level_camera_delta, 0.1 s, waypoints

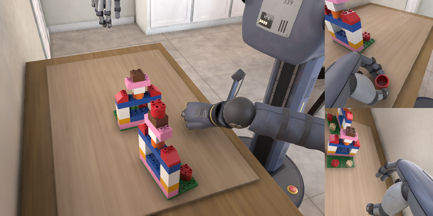R -154 321 864, 0 100 0, -30 0 -95, 60, tips 15 9 124, 24 84 125, 7 84 126, -9 40 66, -21 39 60. L 123 545 656, 19 79 59, 95 0 -31, 28, tips 15 -24 125, 24 -67 125, 6 -67 126, -10 -40 66, -21 -39 60. Base. Camera 576, 1 62 79, 100 -1 0

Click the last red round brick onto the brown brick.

R500500500500500500499t500500500i500500500m500500500r500500500l500500500 L501500500499500500484t501486497i499504499m500506498r500499499l500500499 B500500500
